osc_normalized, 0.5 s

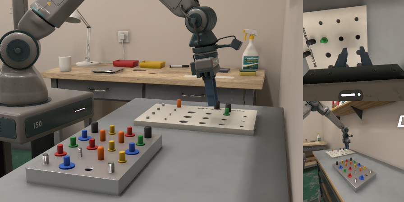R 615 155 81, 18 2 -98, 15 -99 0, 31. Camera 941 -878 315, -44 87 -22, 89 45 0

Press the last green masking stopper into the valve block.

[0.066, 0.544, -0.047, 0.000, 0.000, 0.000, 0.43]
